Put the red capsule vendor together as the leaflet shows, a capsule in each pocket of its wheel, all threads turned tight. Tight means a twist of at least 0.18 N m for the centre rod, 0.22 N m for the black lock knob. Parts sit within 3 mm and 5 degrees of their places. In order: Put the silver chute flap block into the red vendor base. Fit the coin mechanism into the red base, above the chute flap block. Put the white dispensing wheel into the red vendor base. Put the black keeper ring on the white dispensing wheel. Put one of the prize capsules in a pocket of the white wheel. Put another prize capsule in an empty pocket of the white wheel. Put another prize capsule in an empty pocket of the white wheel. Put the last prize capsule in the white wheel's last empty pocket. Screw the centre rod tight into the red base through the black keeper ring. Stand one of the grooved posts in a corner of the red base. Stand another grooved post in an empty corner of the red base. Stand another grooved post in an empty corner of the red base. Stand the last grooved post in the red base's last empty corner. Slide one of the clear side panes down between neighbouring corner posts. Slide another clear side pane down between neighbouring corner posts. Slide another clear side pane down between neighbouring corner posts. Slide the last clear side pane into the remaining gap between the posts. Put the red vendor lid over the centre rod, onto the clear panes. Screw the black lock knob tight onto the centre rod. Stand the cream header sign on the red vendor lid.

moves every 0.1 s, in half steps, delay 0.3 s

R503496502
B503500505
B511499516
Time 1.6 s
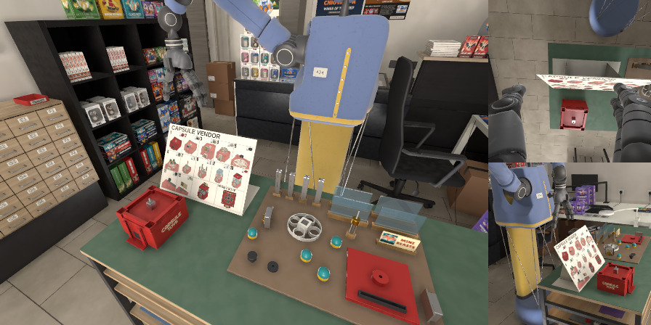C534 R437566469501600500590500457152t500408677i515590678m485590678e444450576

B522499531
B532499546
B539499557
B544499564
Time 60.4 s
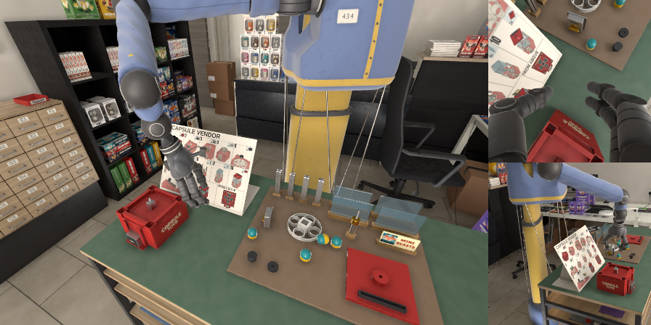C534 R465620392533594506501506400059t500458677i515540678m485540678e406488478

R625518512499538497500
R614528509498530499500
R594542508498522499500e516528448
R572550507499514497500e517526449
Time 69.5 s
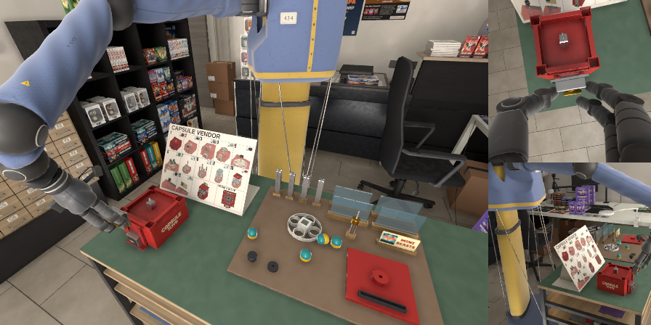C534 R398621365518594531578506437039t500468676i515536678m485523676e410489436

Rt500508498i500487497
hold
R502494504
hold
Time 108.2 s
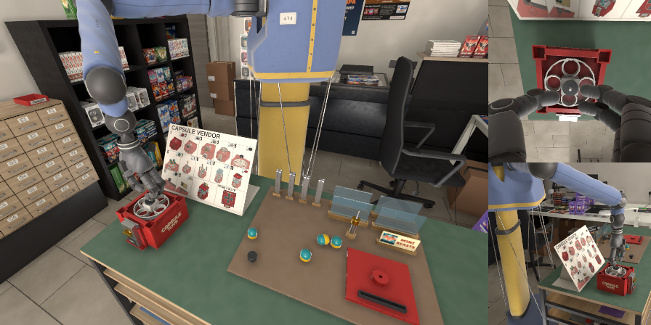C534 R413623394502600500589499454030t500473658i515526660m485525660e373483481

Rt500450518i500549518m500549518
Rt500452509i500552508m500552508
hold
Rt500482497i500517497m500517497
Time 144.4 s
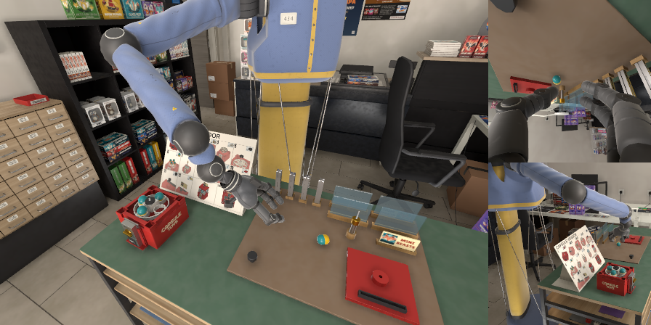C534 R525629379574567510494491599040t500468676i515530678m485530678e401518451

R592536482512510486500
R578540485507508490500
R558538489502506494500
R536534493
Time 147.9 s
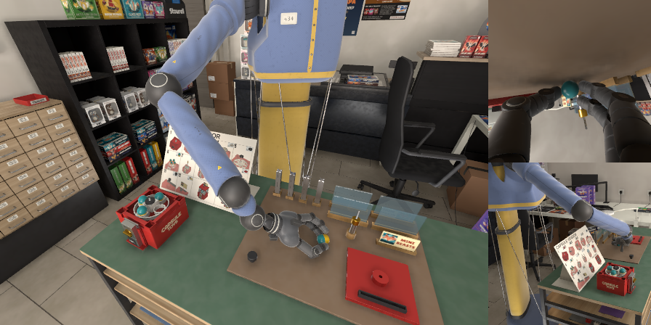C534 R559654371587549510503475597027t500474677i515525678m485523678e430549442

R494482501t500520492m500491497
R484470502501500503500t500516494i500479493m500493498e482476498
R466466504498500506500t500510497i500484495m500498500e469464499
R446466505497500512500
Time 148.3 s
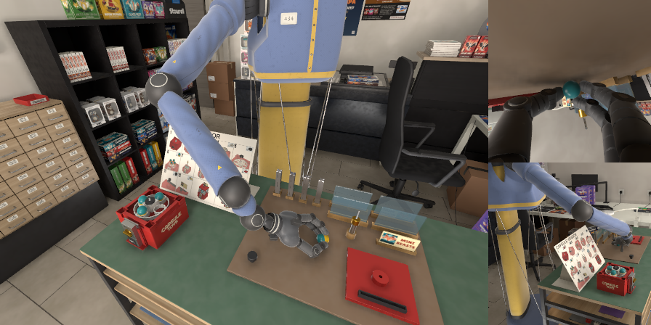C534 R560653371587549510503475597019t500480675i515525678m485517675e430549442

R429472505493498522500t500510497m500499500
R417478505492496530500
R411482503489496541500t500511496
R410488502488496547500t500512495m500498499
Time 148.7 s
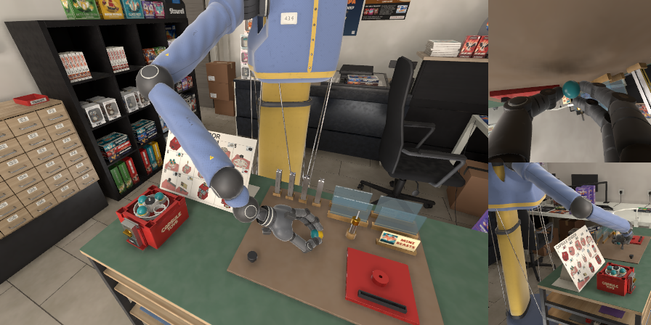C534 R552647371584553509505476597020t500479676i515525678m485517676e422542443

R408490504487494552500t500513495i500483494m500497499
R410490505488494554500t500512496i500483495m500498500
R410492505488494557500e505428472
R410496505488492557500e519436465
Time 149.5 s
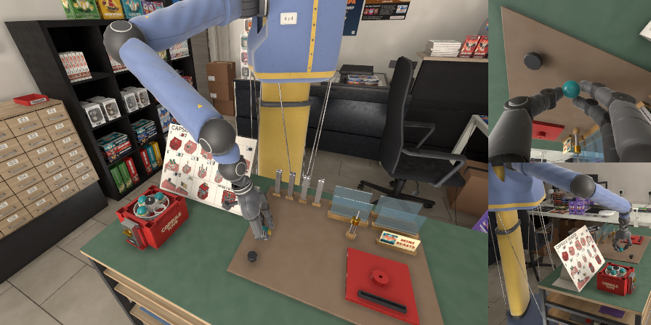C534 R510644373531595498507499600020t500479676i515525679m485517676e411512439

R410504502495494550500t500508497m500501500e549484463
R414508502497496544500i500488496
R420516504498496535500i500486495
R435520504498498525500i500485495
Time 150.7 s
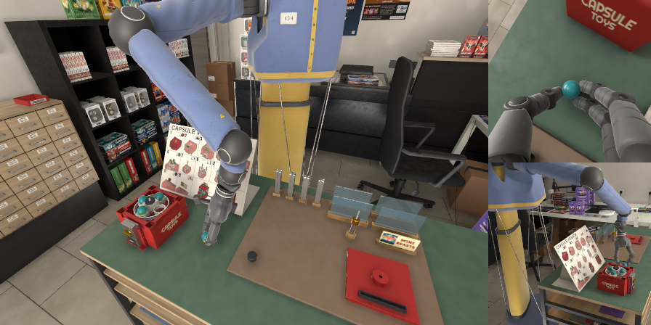C534 R466653373466594491495508600020t500479676i515525679m485517676e424506428

hold
R502496501
hold
hold
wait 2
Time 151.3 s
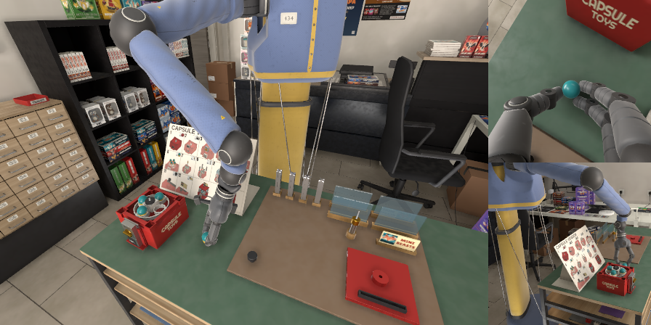C534 R466653373466594491495508600020t500479676i515525679m485517676e424506428

R502498501498500499500
R502502501495500497500
R500504500
R499506502498500499500
R502508501
R502506501
R502502501
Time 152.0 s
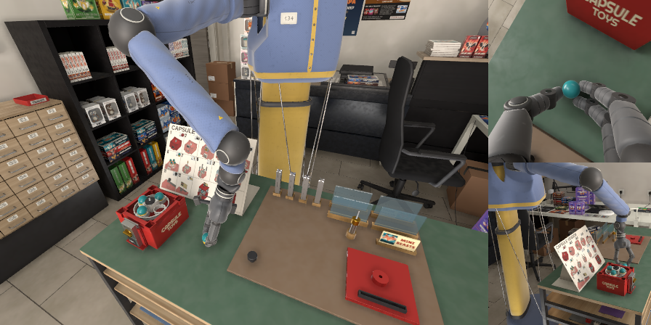C534 R466654373467594489496510599020t500479676i515525679m485517676e422506429

R501496503t500509497i500484495
Ri500485495
Ri500484495
hold
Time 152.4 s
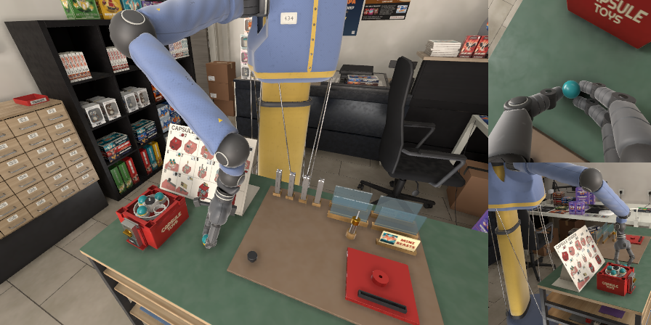C534 R466656373467594489496510599020t500479676i515525679m485517676e423507429

hold
hold
Rt500506498i500490497
Rt500501499i500497499
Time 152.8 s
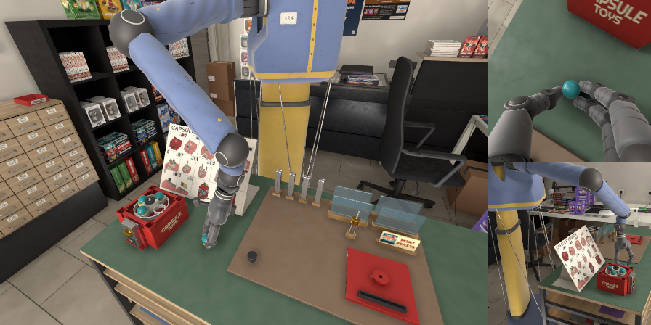C534 R466656373468594489496510599020t500478676i515525679m485517676e422507429

Rt500499500i500501500m500501500
Rt500498500i500502500m500503500
Rt500497500i500503500m500504500
Rt500494500i500505500m500507501
Rt500492500i500506499m500509501
Ri500502499m500508501
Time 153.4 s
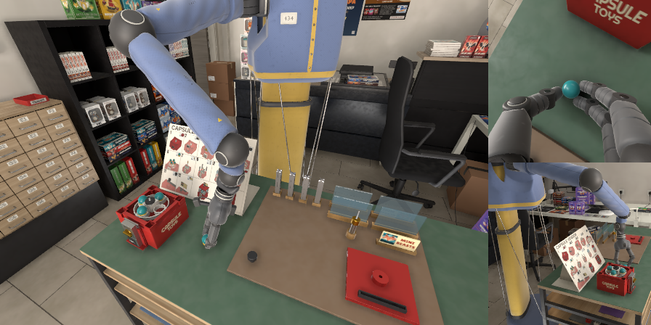C534 R466656373468594489496510599024t500477676i515527679m485518676e422507429

Rm500508501
Ri500499500m500507501
R502494504m500507502
R502484504m500507502
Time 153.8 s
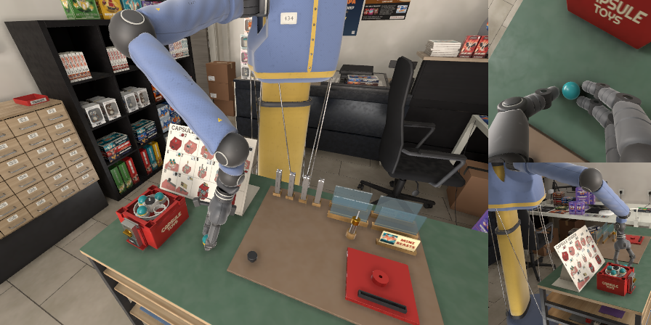C534 R466656373468594489496510599037t500469676i515532678m485526677e422507429

R502472501499502497500
R500464500501506496500m500499500
R502462501503512492500t500501500i500499500
R502462501506520484500t500504499i500497499m500495498
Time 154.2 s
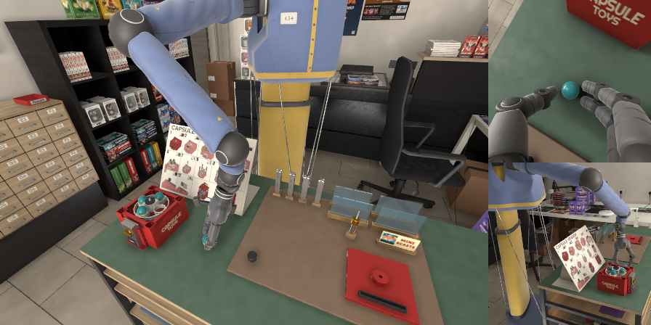C534 R466654373468594489496510599042t500468676i515531678m485533678e422506429

R497466501506530477500t500500501i500499500m500498499
R494472501505538472500t500499500m500499500
R492480502504540469500
R492492502503534471500i500501500
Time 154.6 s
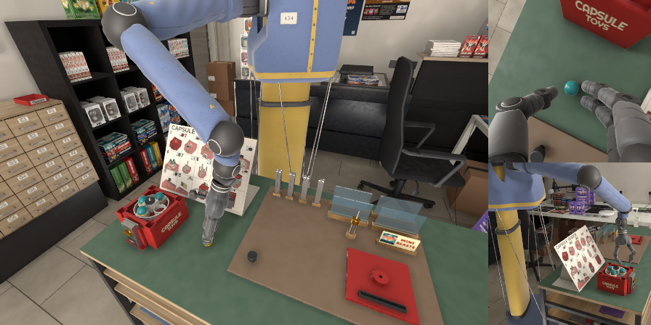C534 R466647373474596493505508599040t500469676i515530678m485532678e417503432

R493502503501528477500
R496508502500518486500
R499512502498510492500
R502510501
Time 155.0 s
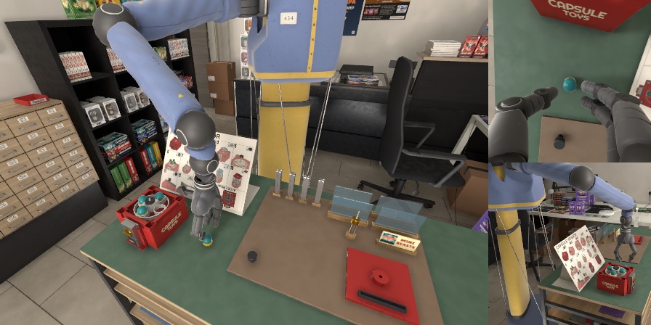C534 R465643373494600501534502594040t500468676i515530678m485531678e406503441

R501506503
R502502504
Re503496495
hold
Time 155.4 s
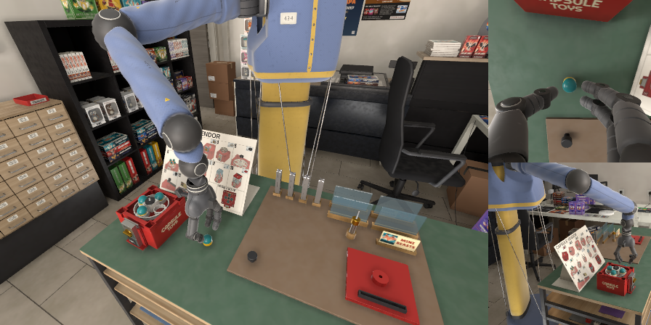C534 R465646373501600501542499591040t500468676i515531678m485531678e403506445

R502496501
hold
hold
hold
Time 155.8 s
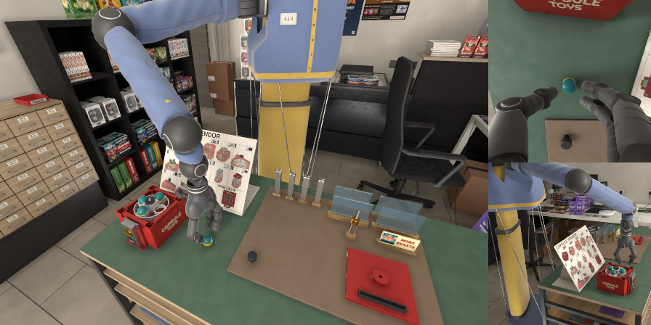C534 R464647373501600500542499591040t500468676i515531678m485531678e403505445

hold
R503496502
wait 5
R500512500
R498528499502500501500
R498530499
R500522500
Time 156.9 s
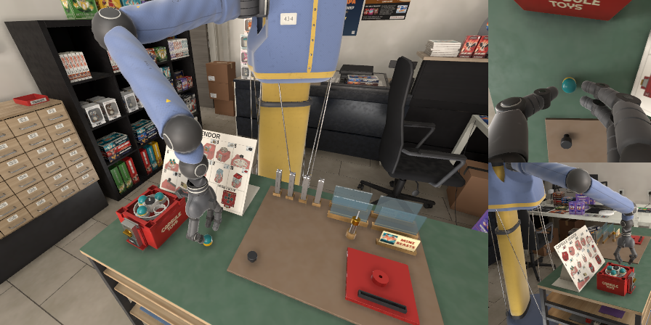C534 R465647373501600500542499591040t500468676i515531678m485531678e403505445

R501514503
R501504503t500503500i500496500m500496500
R503498502t500511500i500489500m500489500
Rt500507499i500495499m500495499
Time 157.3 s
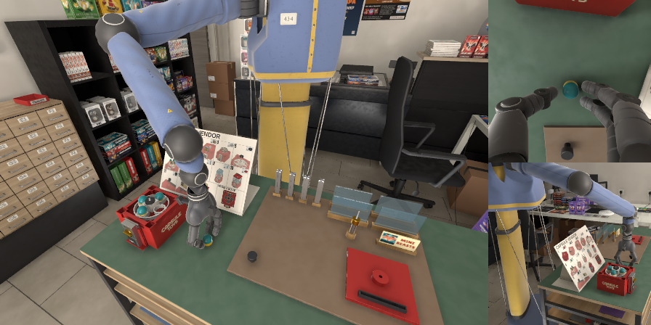C534 R464653373501600502542498591040t500468676i515531678m485531678e405509443

R502498501t500501500i500498500m500498500
Rt500502500i500499500m500499500
Rt500510497i500492498m500491498
Rt500520493i500485495m500484495
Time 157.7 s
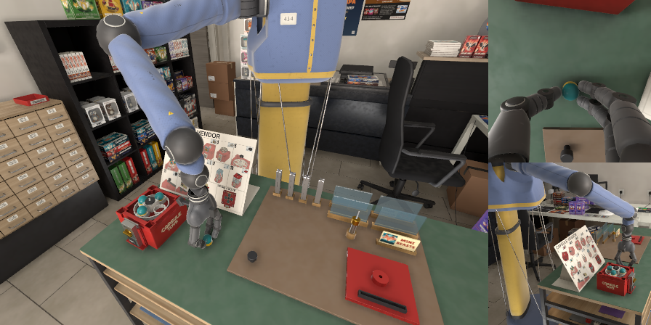C534 R464654373501600501542498591026t500475676i515524678m485524678e405510443

Rt500525489i500479492m500480492
R501492503
R497474505i500480493
R488454507500502500500m500482494
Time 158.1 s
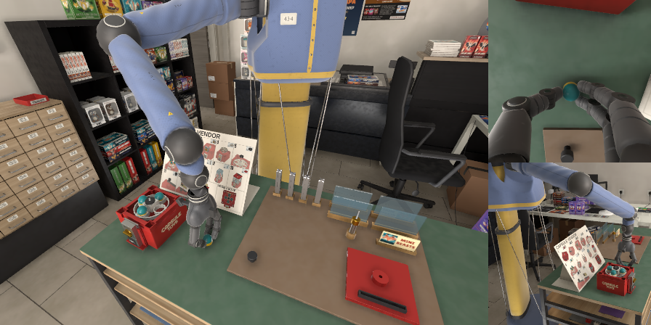C534 R464654373501600501542498591022t500478675i515522677m485521677e405510443

R474436514500508500500
R459428521500512500500
R442420526500516500500
R427418530503520499500e444454554
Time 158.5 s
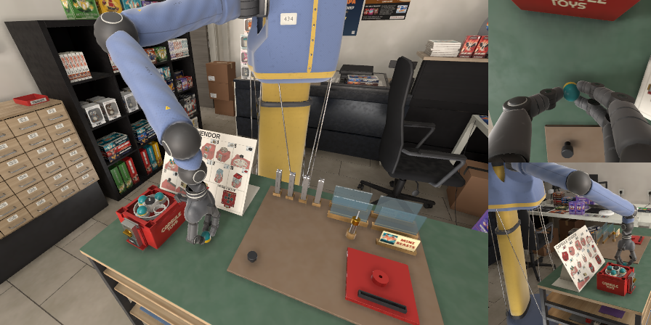C534 R462649373501600501543499590020t500479675i515522677m485521677e403507445

R414422534503524499500
R409428538502526501500t500522490i500481493
R412442537500522500500
R419456535501518498500
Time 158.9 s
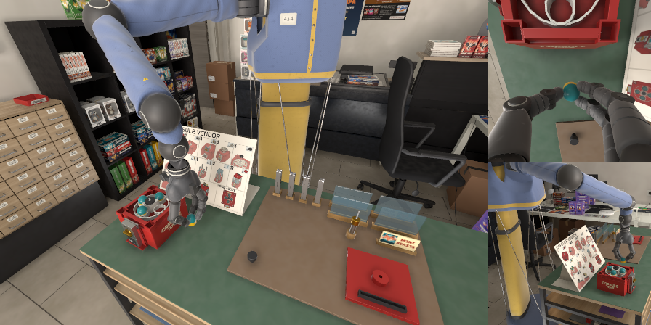C534 R450633379501600501553499585020t500479675i515522677m485521677e391498456

R433480527503514499500t500521491i500482493m500483493
R451502520502508501500e485498526
R471516512501504503500e494504513
R487520508e500506500
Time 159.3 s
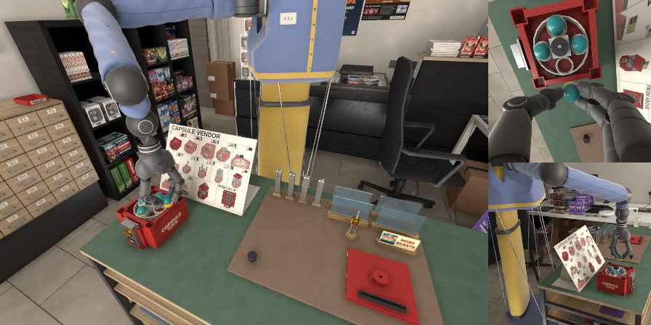C534 R430620386502600500567498574020t500479675i515522677m485521677e379492472

R497518505
R501510503500500500500
R502504504
hold
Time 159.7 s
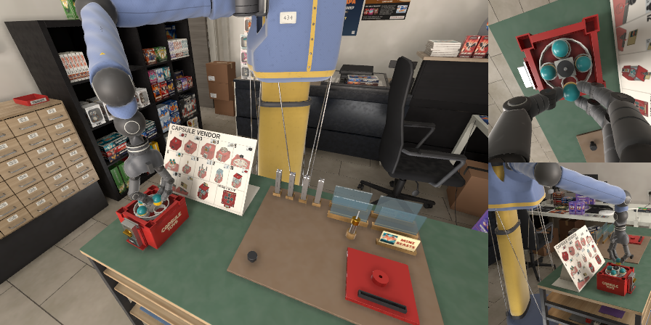C534 R422624389501600501570498571020t500479675i515522677m485521677e376492476

hold
hold
hold
hold
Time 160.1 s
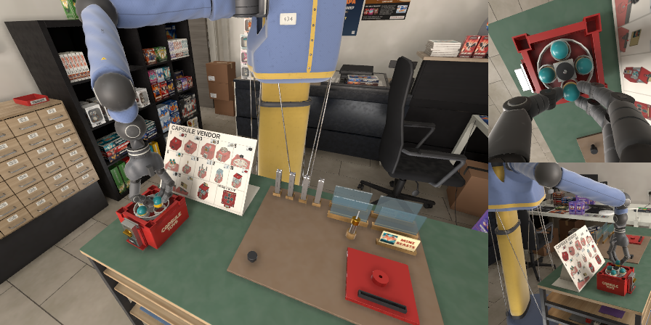C534 R422626390502600501570498571020t500479675i515522677m485521677e376492476

hold
R502508501
R503520499
R503520499
R502516501
R501508503
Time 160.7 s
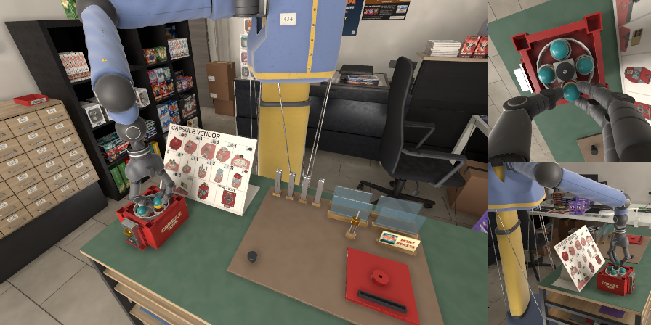C534 R422627389502600501570498571020t500479675i515522677m485521677e377493476

R501502503
hold
hold
hold
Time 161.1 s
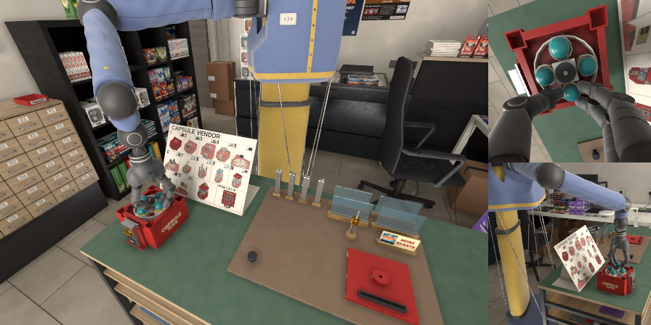C534 R422631389502600501570498571020t500479675i515522677m485521677e377495475

Rt500511496i500490497m500491497
Rt500499500i500499500m500499500
Rt500499500i500501500m500501500
Rt500498500i500503500m500503500
Rt500499500i500503500m500503500
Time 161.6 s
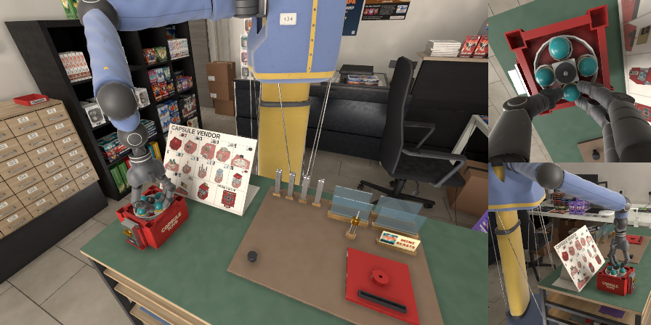C534 R422631389502600501570498571021t500478675i515522677m485521677e377495475

hold
hold
Rm500501500
R503490502
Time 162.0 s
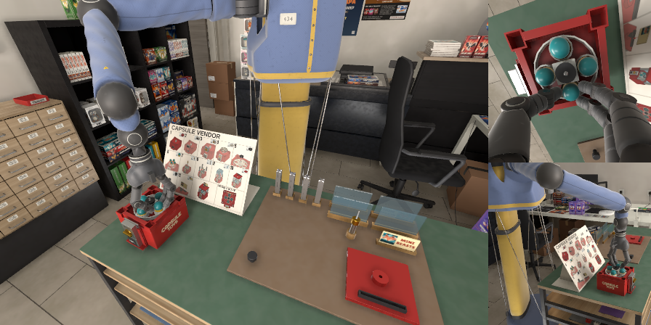C534 R422631389502600501570498571026t500475676i515525678m485523677e377495475

R506476502
R516464501t500498500i500501500m500502500
R531462501t500497500
R552464499500496500500t500498500
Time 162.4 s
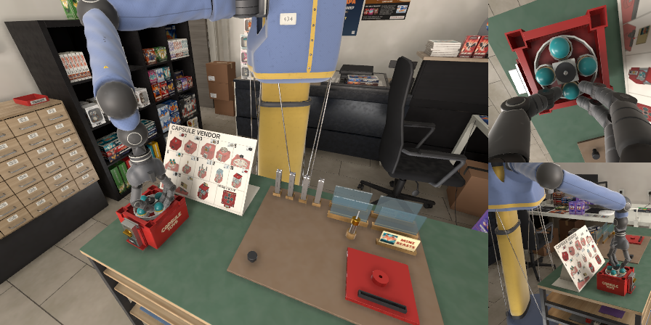C534 R422630389502600501570498571027t500475676i515525678m485524677e377495475

R577468496500492500500t500499501
R599476496502488501500m500500501e532496449
R616484496502482501500e542498437
R624488494500478500500e546502435
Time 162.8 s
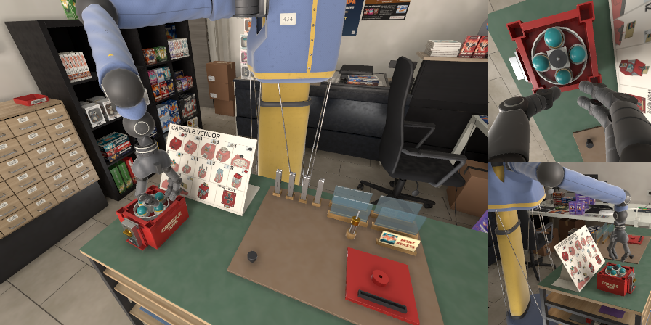C534 R431622388502600501568499573031t500473676i515526678m485526677e378493474

R627492494500474500500
R627494494500470500500
R627494494500468500500
R628498497502466501500e571506427
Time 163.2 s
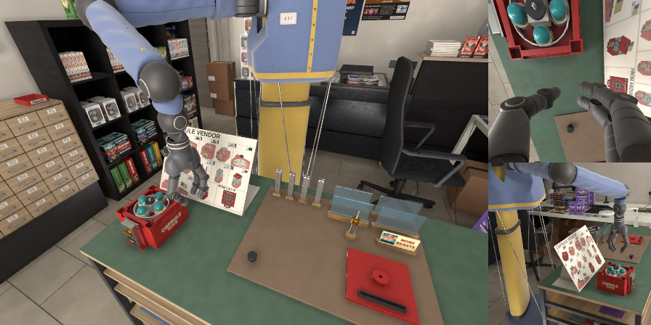C534 R456620387501600501557499582031t500473677i515526678m485526678e386492461

R629498495502466501500e579506425
R630498493500466500500e581504429
R630498496500468500500
R629496495500468500500
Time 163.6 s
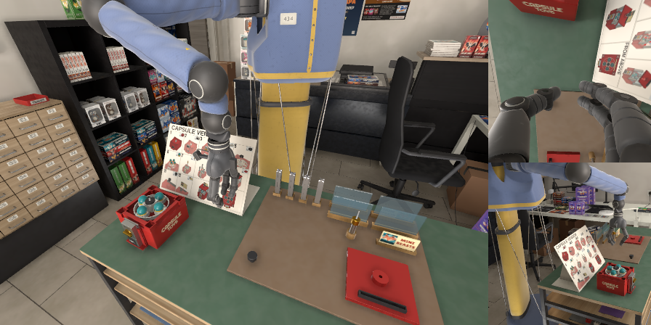C534 R483619385500600501535499594031t500473677i515526678m485526678e400493445

R629496495500468500500
R627496494500468500500e600506442
R627496494500466500500e604502445
R629496495500466500500e606502450
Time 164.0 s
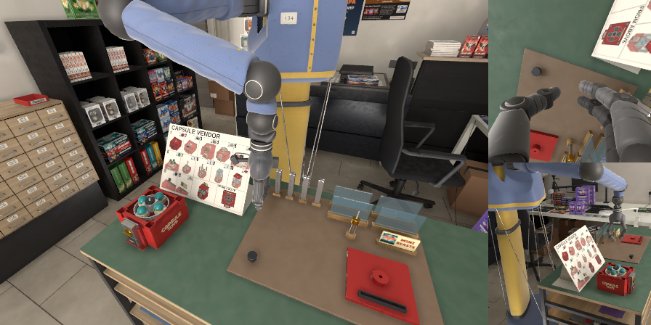C534 R512619383499600502510498599031t500473677i515526678m485526678e420495429

R629498495498468499500e607504456
R629498495498470499500
R627498494500470500500
R626502495500474500500e622486469
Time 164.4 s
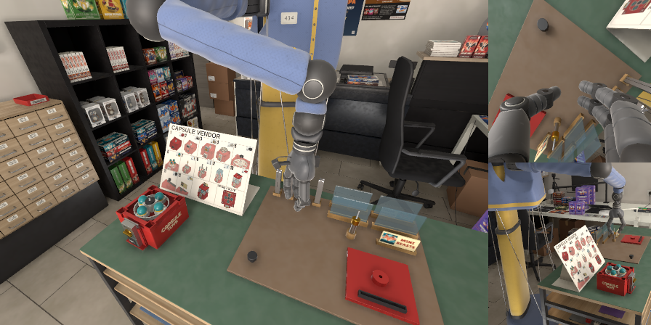C534 R540619381498600502485498599031t500473677i515526678m485526678e444495416

R623506496498478499500e627472472
R613508494498484499500e613488482
R593516498498490499500
R569518498498494499500
